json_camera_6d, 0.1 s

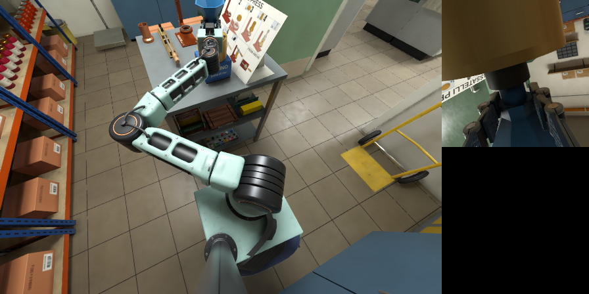R -44 -553 651, -2 -89 46, -100 2 -1, 43. Base. Head -20 62. Camera 1368, 0 -47 -88
{"arm": {"position": [-0.044, -0.553, 0.651], "rotation": [0.002, 0.461, 0.887, -1.000, 0.019, -0.008], "gripper": 0.043}, "base": [0.000, 0.000, 0.000], "head": [-0.349, 1.083]}

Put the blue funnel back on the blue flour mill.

{"arm": {"position": [-0.044, -0.551, 0.655], "rotation": [0.002, 0.461, 0.887, -1.000, 0.019, -0.008], "gripper": 0.034}, "base": [0.000, 0.000, 0.000], "head": [-0.348, 1.082]}
